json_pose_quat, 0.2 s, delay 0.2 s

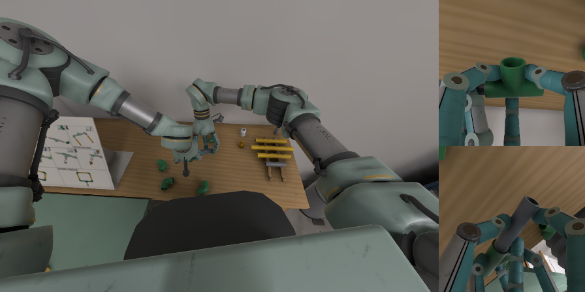R 481 4 81, -31 -1 -95, -95 -2 31, 33, tips 0 -10 149, 26 21 148, -21 21 147. L 460 77 72, 34 1 -94, -48 86 -17, 30, tips 0 23 145, 17 -10 145, -22 -12 146. Base. Head -7 53. Camera 101 -8 598, 60 -7 -80, -12 -99 0
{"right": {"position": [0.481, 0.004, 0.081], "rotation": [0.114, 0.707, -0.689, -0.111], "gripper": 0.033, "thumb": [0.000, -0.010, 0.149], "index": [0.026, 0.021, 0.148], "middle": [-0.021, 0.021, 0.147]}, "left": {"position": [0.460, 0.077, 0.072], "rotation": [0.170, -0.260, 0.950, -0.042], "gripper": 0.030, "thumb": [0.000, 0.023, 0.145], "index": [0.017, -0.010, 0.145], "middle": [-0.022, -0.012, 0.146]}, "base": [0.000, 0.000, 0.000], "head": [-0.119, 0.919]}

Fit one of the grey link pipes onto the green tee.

{"right": {"position": [0.479, 0.013, 0.081], "rotation": [0.112, 0.708, -0.688, -0.113], "gripper": 0.018, "thumb": [0.000, 0.008, 0.139], "index": [0.020, 0.010, 0.145], "middle": [-0.023, 0.011, 0.146]}, "left": {"position": [0.461, 0.074, 0.073], "rotation": [0.170, -0.257, 0.950, -0.047], "gripper": 0.015, "thumb": [0.001, -0.006, 0.130], "index": [-0.023, 0.006, 0.114], "middle": [0.022, 0.010, 0.106]}, "head": [-0.121, 0.919]}
